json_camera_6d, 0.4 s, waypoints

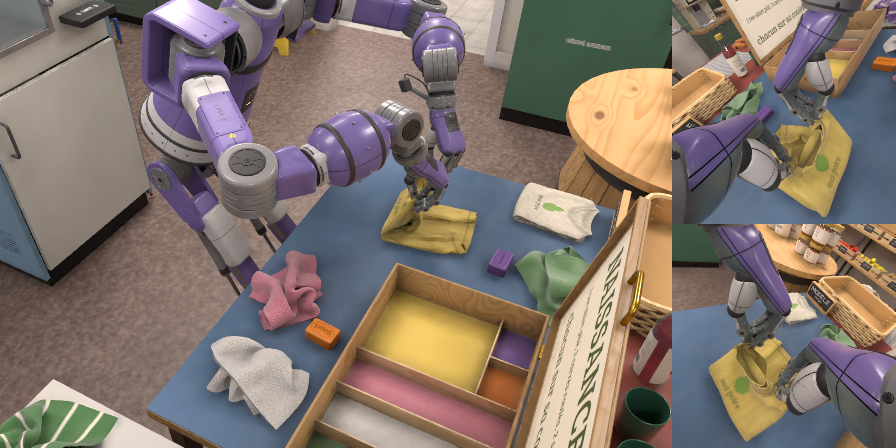R 161 -53 1232, -25 64 73, 97 11 23, 0, tips 18 50 120, 23 59 126, 4 53 124, -12 50 122. L 202 -117 1304, -27 67 69, -52 -71 48, 0, tips 16 -50 120, 21 -61 127, 4 -46 121, -12 -49 122. Base. Camera 1699, 0 -75 -66
{"right": {"position": [0.161, -0.053, 1.232], "rotation": [-0.072, -0.761, 0.644, 0.966, 0.107, 0.234], "gripper": 0.000, "thumb": [0.018, 0.050, 0.120], "index": [0.023, 0.059, 0.126], "middle": [0.004, 0.053, 0.124], "ring": [-0.012, 0.050, 0.122]}, "left": {"position": [0.202, -0.117, 1.304], "rotation": [-0.808, 0.233, -0.541, -0.522, -0.707, 0.476], "gripper": 0.000, "thumb": [0.016, -0.050, 0.120], "index": [0.021, -0.061, 0.127], "middle": [0.004, -0.046, 0.121], "ring": [-0.012, -0.049, 0.122]}, "base": [0.000, 0.000, 0.000]}

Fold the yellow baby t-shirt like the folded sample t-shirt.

{"right": {"position": [0.199, -0.030, 1.231], "rotation": [-0.056, -0.793, 0.606, 0.938, 0.166, 0.305], "gripper": 0.000, "thumb": [0.022, 0.079, 0.101], "index": [0.019, 0.032, 0.114], "middle": [0.005, 0.044, 0.119], "ring": [-0.012, 0.050, 0.122]}, "left": {"position": [0.241, -0.095, 1.304], "rotation": [-0.784, 0.194, -0.590, -0.501, -0.759, 0.416], "gripper": 0.000, "thumb": [0.021, -0.078, 0.102], "index": [0.019, -0.030, 0.112], "middle": [0.005, -0.044, 0.119], "ring": [-0.012, -0.049, 0.122]}, "base": [0.000, 0.000, 0.000]}
